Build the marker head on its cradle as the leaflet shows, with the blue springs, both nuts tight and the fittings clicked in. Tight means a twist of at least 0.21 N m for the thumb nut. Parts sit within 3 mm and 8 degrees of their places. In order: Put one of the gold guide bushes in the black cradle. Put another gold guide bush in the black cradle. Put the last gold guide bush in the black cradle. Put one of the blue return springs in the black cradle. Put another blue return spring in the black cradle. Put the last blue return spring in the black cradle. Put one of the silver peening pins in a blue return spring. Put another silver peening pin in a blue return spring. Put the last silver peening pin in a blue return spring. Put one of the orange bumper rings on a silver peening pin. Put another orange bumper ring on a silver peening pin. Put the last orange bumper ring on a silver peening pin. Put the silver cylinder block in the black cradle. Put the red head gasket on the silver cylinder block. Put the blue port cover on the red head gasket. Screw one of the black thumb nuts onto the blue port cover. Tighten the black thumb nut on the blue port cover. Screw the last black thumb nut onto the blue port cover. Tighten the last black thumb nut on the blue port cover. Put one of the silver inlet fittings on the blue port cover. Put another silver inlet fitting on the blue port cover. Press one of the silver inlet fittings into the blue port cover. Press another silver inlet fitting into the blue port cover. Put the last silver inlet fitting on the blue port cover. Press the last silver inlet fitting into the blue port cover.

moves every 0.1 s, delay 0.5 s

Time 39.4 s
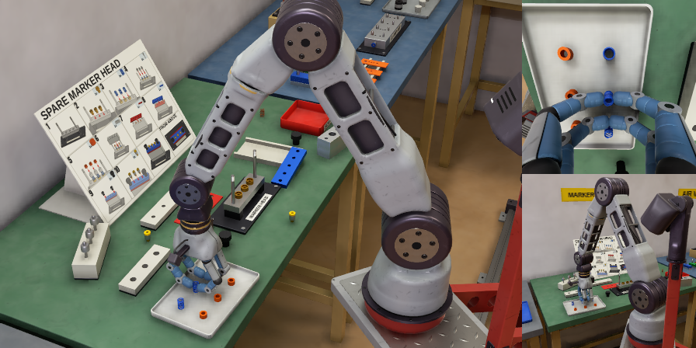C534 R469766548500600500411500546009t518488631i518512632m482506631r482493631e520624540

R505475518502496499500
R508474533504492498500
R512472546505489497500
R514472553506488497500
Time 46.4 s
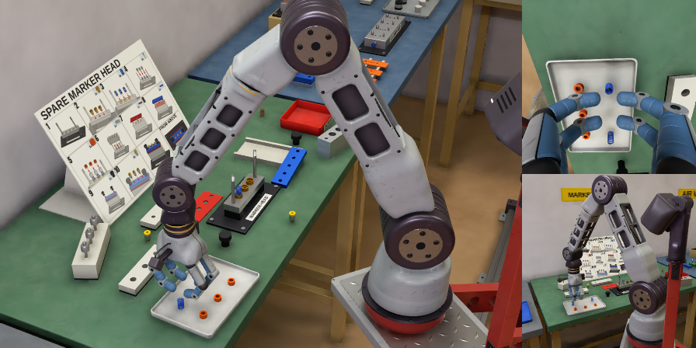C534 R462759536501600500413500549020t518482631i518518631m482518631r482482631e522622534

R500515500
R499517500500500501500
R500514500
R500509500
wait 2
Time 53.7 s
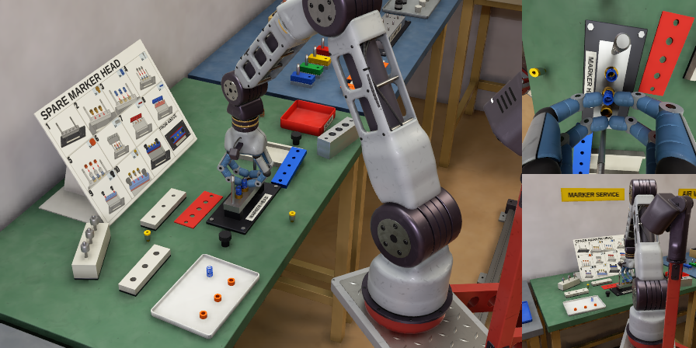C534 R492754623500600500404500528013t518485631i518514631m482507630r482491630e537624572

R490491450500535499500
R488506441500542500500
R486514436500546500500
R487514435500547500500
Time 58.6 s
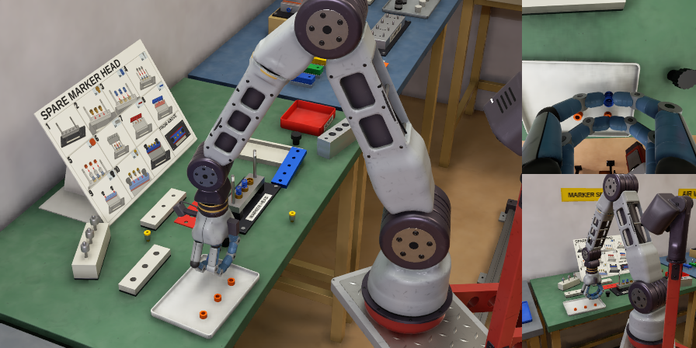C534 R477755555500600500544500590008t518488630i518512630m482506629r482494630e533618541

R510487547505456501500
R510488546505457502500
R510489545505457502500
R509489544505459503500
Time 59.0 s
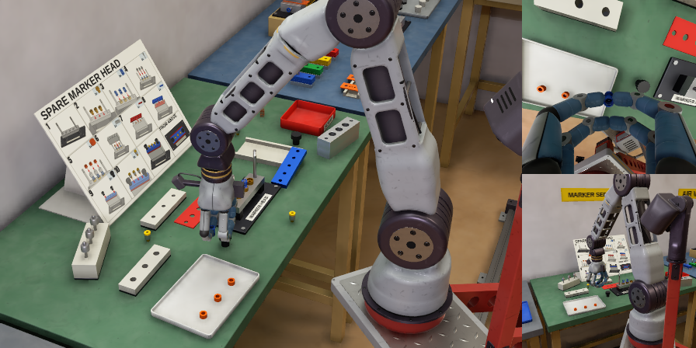C534 R480744568499600505502495600008t518488630i518512630m482506629r482494630e543614542

R509488542504461504500
R508489540503462504500
R508490539502463504500
R508491539502464504500
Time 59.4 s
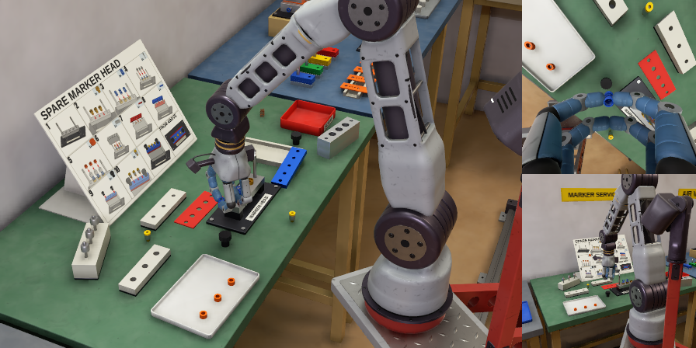C534 R484739587492599510444488582008t518488630i518512630m482506629r482494630e549613546

R508490539502464504500
R508489540501463504500
R508493541500463505500
R507503539500464505500
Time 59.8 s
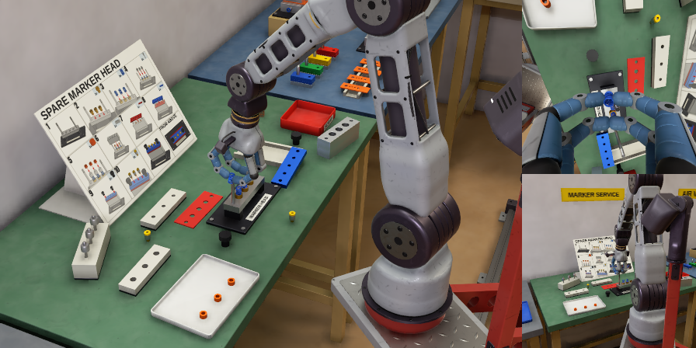C534 R487734605482598507411481541008t518488630i518512630m482506629r482494630e553613550

R506518532500469504500
R503537518500482502500
R501548507
R501541501
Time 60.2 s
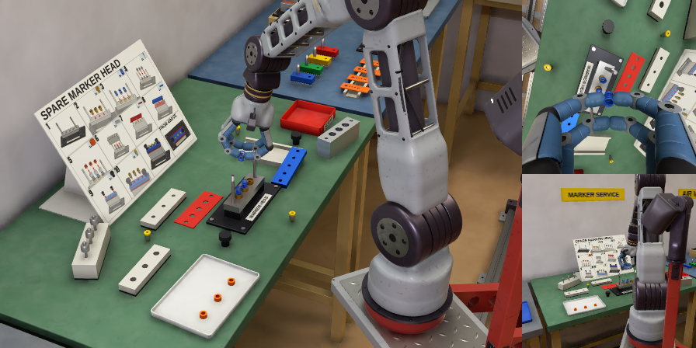C534 R491730621475597497404475491008t518488630i518512630m482506629r482494630e552615560

R501527500
R500514499
R500508499
hold
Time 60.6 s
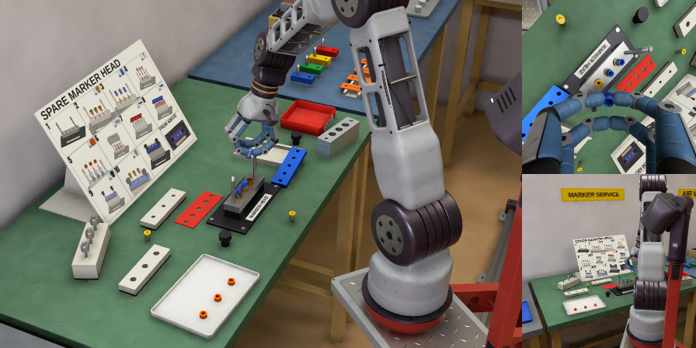C534 R492743630473596489411471465008t518488630i518512630m482506629r482494630e546622574

R500501500
hold
hold
R500502500
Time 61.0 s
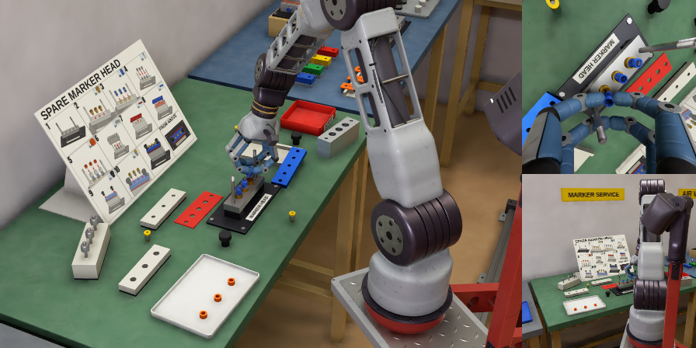C534 R493751629473596489411471465008t518488630i518512630m482506629r482494630e544624578

R501504500
R501505500
R500503500
R500502500
R500502500
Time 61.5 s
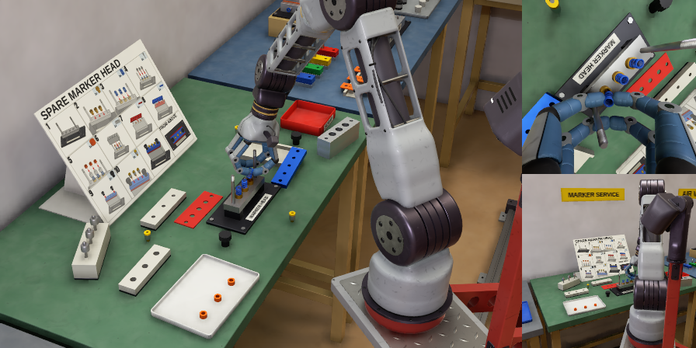C534 R493751629473596490411471465008t518488630i518512630m482506629r482494630e544625578

R501501501
R502501501500500499500
R501501500503500493500
R498501499506500485500
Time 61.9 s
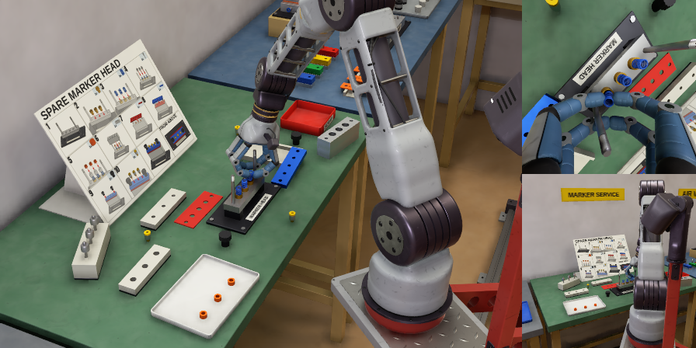C534 R493753629474596490411472465008t518488630i518512630m482506629r482494630e543625579

R496501498508499481500
R497501499508500482500
R498501499505500489500
R498501499
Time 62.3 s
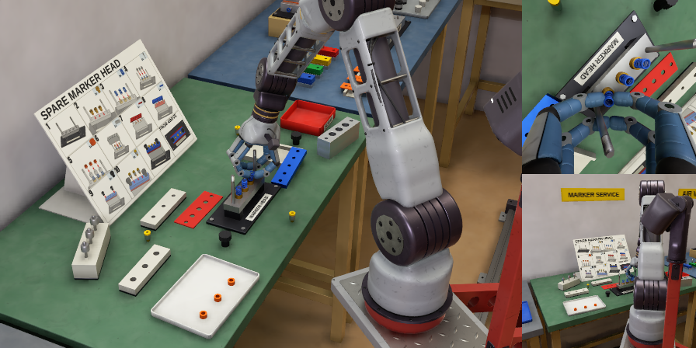C534 R494754630477597491410475465008t518488630i518512630m482506629r482494630e543625579

R499501500500500499500
R499500500
Ri500495498m500495498r500504498
hold
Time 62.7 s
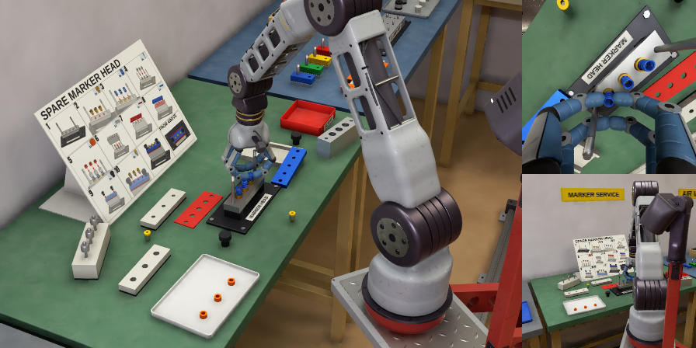C534 R493754629499600500407499463008t518488630i518512630m482506629r482494630e536626576

Rt500502498i500496498m500497498
R500500500500502500500t500501499i500499499m500499499r500501499
R501500500500503500500t500499500i500500499m500500499r500500499
R500500500500501500500i500501500m500501500r500499500
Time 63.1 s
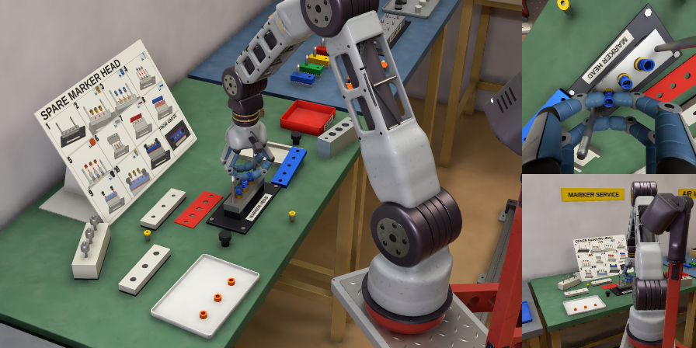C534 R492754629500600500407500463008t518488630i518512630m482506630r482494630e536626576

R500500500500498500500t500499500r500499500
R499500500500496500500t500499500i500501500m500501500r500499500
R500499500500496500500t500497500i500503500m500503500r500497500
R500491500500499500500t500493500i500507500m500509500r500491500
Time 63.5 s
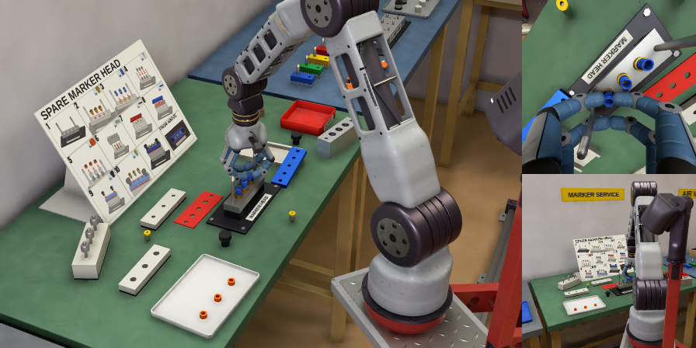C534 R493754629500600500406500465010t518487630i518513630m482507630r482494630e536626576

R500480500500502500500i500507500m500510500r500489500
R500465500t500497500i500504500m500508501r500491501
R497455499i500501500
R485455492i500499500
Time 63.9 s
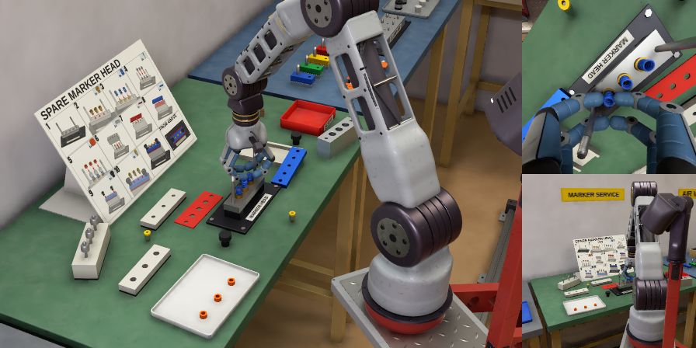C534 R492754629500600500408500462013t518485631i518515630m482509630r482492630e536626576

R469464484m500501500
R455482477
R446499473
R441508471500501500500
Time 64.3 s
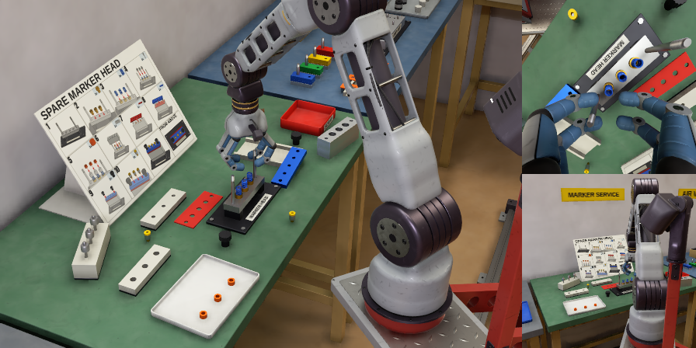C534 R492741629500600500407500463024t518480631i518520630m482518630r482481630e540622570

R441508471
R441508471
R442509470
R442509470
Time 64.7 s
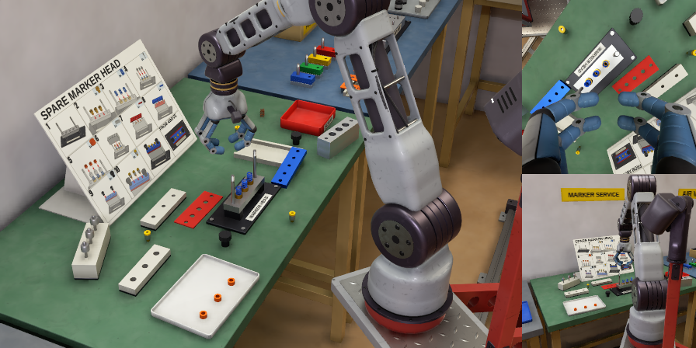C534 R475732621500600500407500463023t518480631i518520630m482519631r482481631e535622565

R441509471
R441508471
R442508471500501501500
R444509472
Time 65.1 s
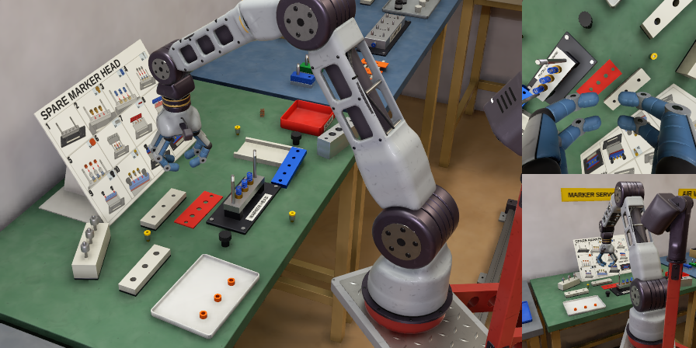C534 R451735609501600500407501464023t518480631i518520630m482519631r482481631e521628564

R449510475
R464511482
R480512490
R491509495
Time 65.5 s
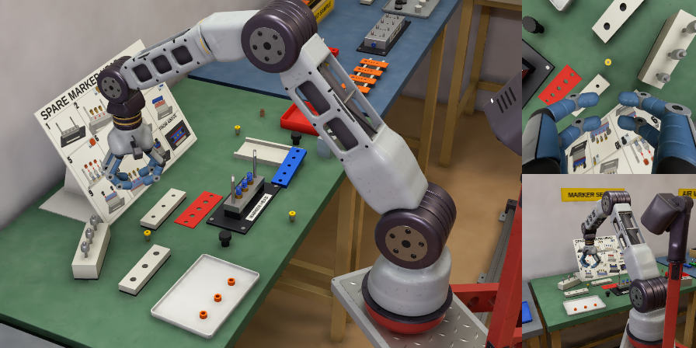C534 R426739597500600500407500464023t518480631i518520630m482519631r482481631e505638561

R495506498
R498502499500500500500
R500501500
hold
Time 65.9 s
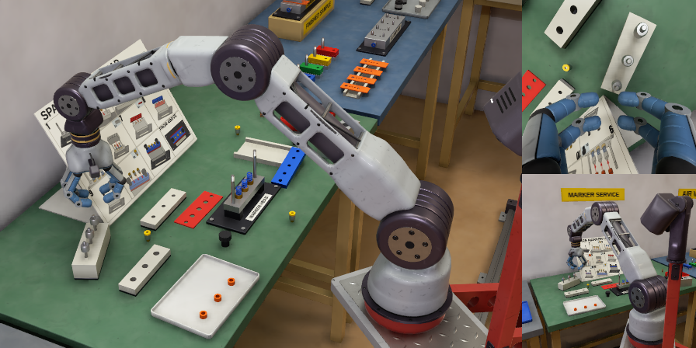C534 R410743589500600500406500465023t518480631i518520630m482519631r482481631e494648559

hold
R500507500
R499514499
R499517499
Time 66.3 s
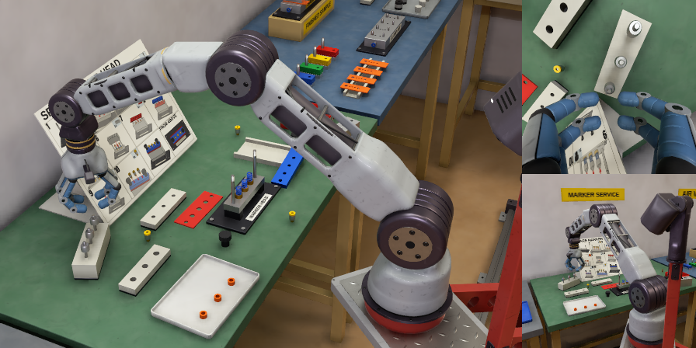C534 R409745588500600500406500465023t518480631i518520630m482519631r482481631e493650559

R499514499
R500513499
R500512500
R500508500
hold
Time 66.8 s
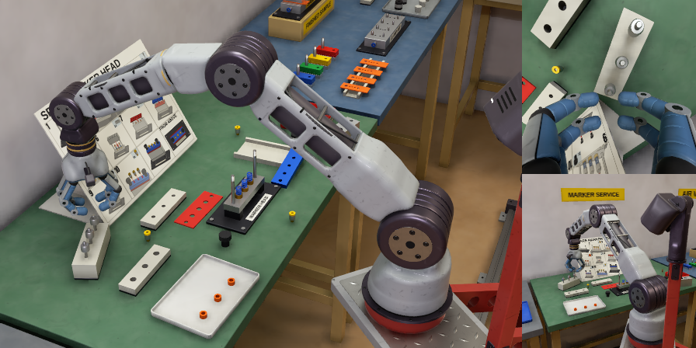C534 R409749588500600500406500465023t518480631i518520630m482519631r482481631e492651559

hold
hold
Rt500504500i500497500m500497500r500504500
Rt500505500i500495500m500495500r500505500
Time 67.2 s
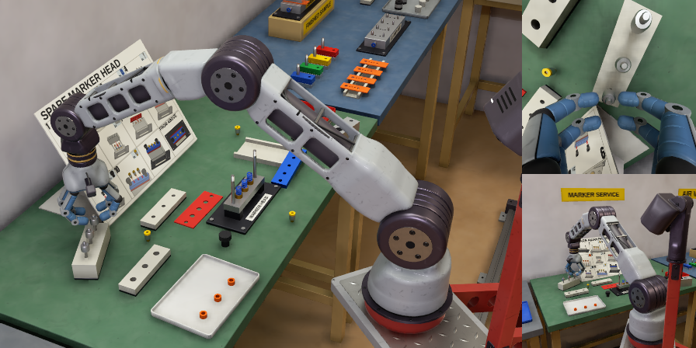C534 R409754588500600500406500465023t518480631i518520630m482519631r482481631e491653560

Rt500505500m500495500r500505500
Rt500503500i500495500m500495500r500505500
Rt500499499i500499499m500499499r500501499
Rt500501499i500496498m500497498r500503498
Rt500503497i500493496m500495496r500505496
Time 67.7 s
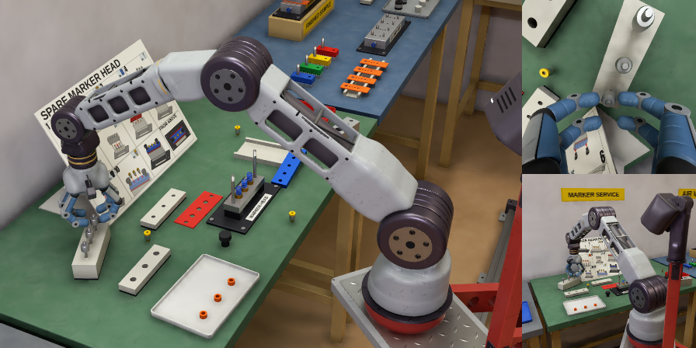C534 R409754588500600500406500465018t518483631i518517630m482517631r482484631e491653560

Rt500505497i500493496m500494497r500506497
R500495500t500506498i500492497m500494498r500506498
R500487500t500506498i500492497
R501474501i500491497
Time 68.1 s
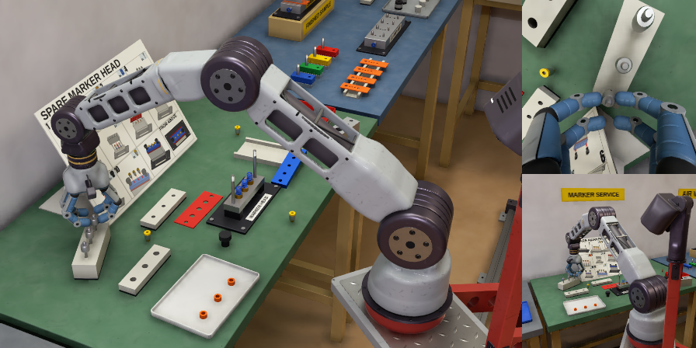C534 R409754588500600500406500465015t518484630i518515630m482513630r482487630e491653560

R503462502r500503499
R516460506
R535469513
R551481519
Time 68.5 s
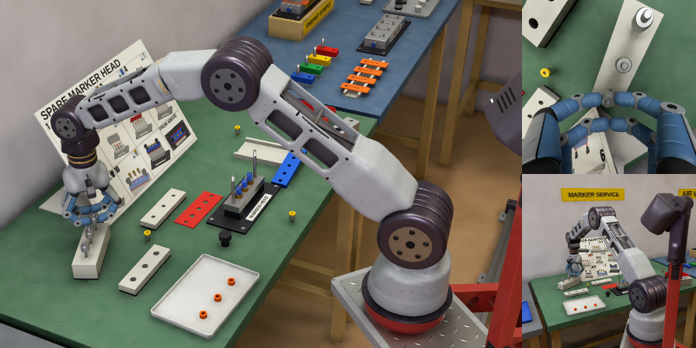C534 R409752588500600500406500465013t518485630i518514630m482507627r482493627e491652559

R558490521
R560496522
R560497523
R560497523
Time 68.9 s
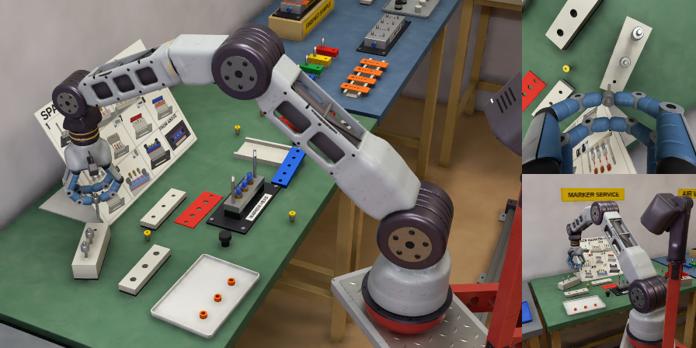C534 R416738590500600500406500465013t518485631i518514631m482507627r482494627e499643559

R560497522
R560497522
R560497522
R558498522
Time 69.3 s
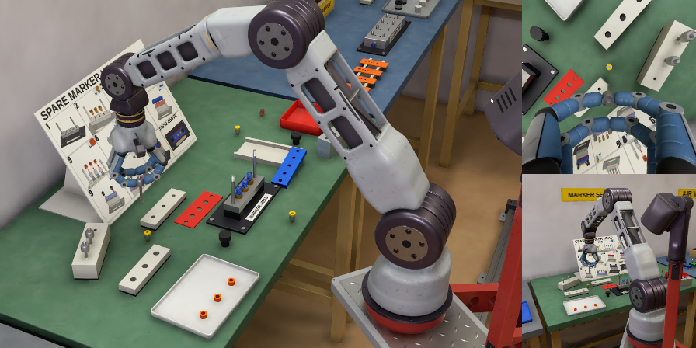C534 R440735599500600500406500465013t518485631i518514631m482507627r482494627e516630560

R555498521
R545501517
R530504511
R515506506
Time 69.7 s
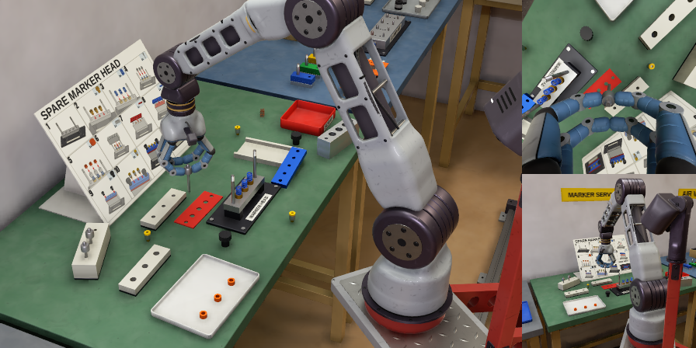C534 R465734608500600500406500465013t518485631i518514631m482507627r482494627e531622561

R507504503
R503502501
hold
hold
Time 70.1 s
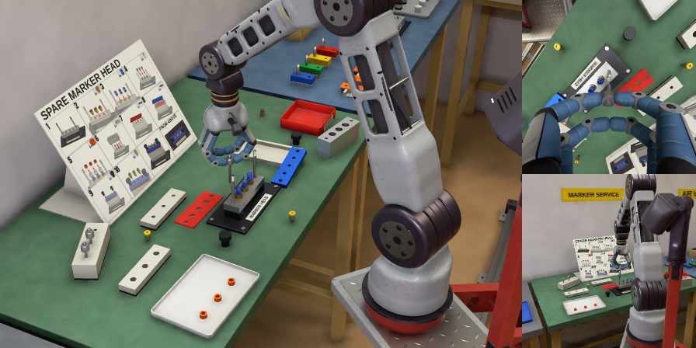C534 R484734615500600500406500465013t518485631i518514631m482507627r482494627e541619561

hold
R499501501
R499503501501500499500
R499509500
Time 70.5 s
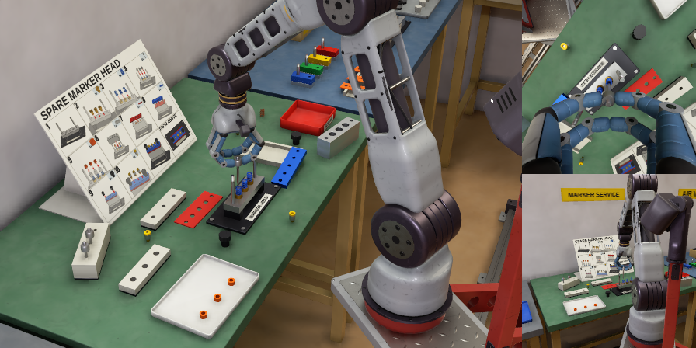C534 R486735616500600500406500465013t518485631i518514631m482507627r482494627e542618561

R500515500
R500519500
R500520500
R500520500
R500519500
R500516499
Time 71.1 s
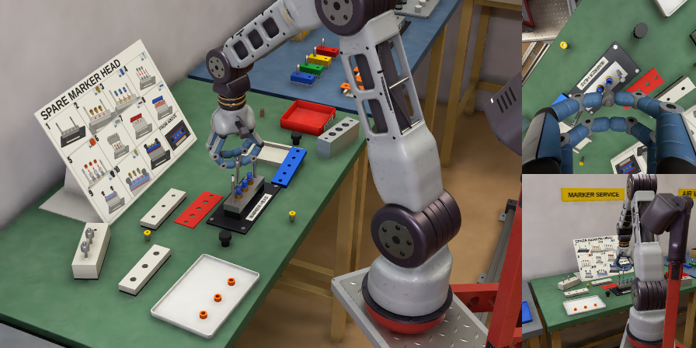C534 R486738616501600501406501465013t518485631i518514631m482507627r482494627e540619563

R500512499
R500506500
hold
hold
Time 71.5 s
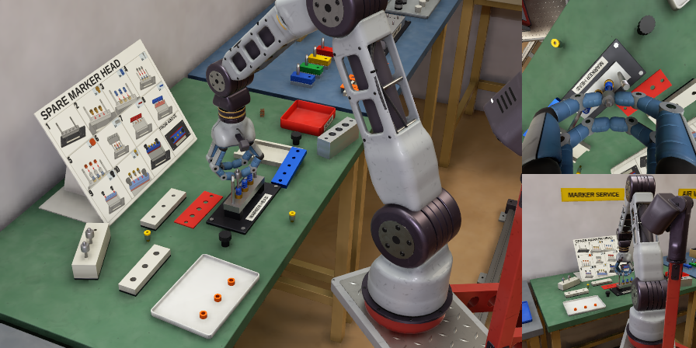C534 R486746616501600501406502465013t518485631i518514631m482507627r482494627e536622566

hold
R500500500500502500500t500504498i500493496r500501499
R500500500500503500500t500501499i500497499m500499500r500501500
R500500500500501500500t500499500i500501500m500501500r500499500
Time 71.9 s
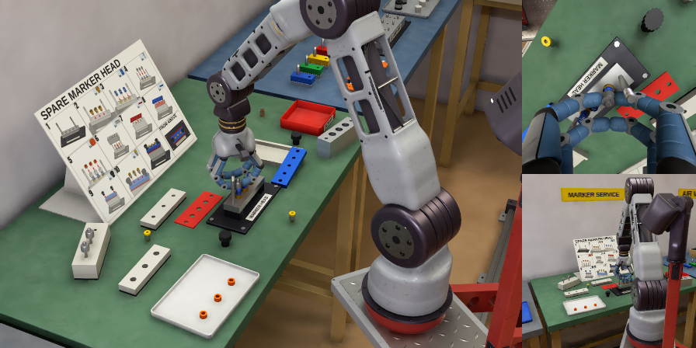C534 R486750616501600501406502465013t518485631i518514631m482507627r482494627e535623567

R500500500500498500500
R499500500500496500500t500499500i500501500m500501500r500499500
R499499500500496500500i500501500m500501500r500499500
R500491500500499500500t500497500i500503500m500503500r500497500
R500480500500502500500t500495499i500505499m500508501r500491501
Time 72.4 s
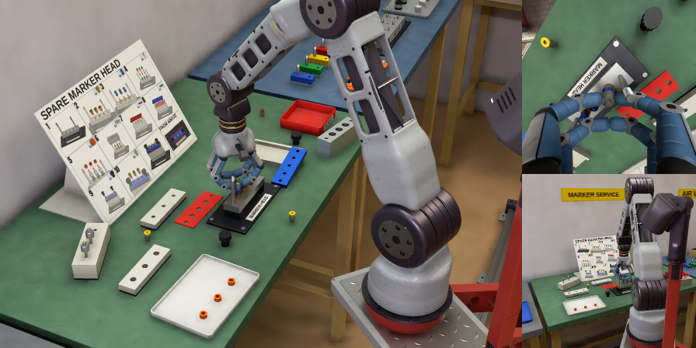C534 R486750616501600501406502467014t518485631i518514631m482507628r482494628e535623567

R498466499t500497500i500504499m500509502r500490502
R492459495500502500500i500501499m500507502r500492502
R474468486500506500500t500501500m500505502
R456485477500512500500r500498501
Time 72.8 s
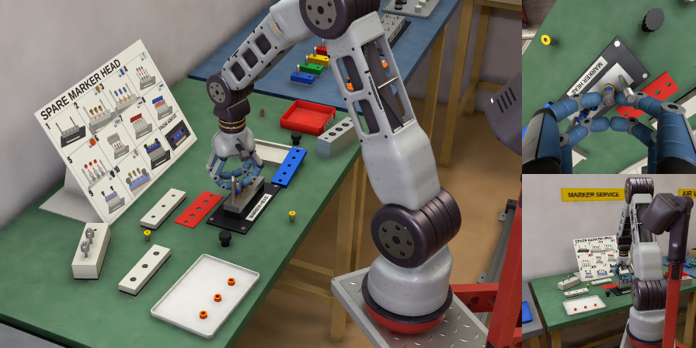C534 R486750616501600501407502463017t518483631i518516631m482509628r482492628e535622567

R446499471499515500500
R444504469499515500500r500499501
R442508469499515500500
R442508469500515501500
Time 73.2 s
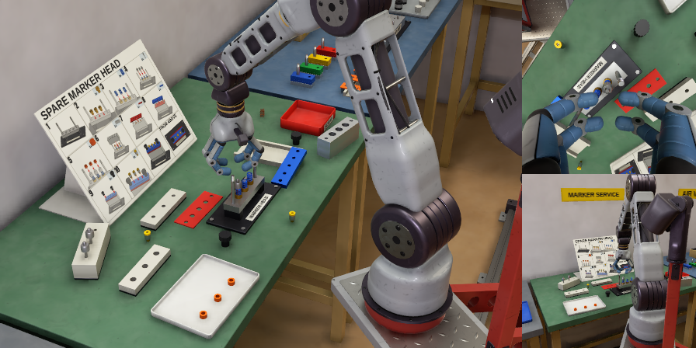C534 R483736615501600502406501466024t518480631i518520630m482517629r482483629e539619561

R442507469500515501500
R443506469500515501500
R443507470500515501500
R443507470500514501500
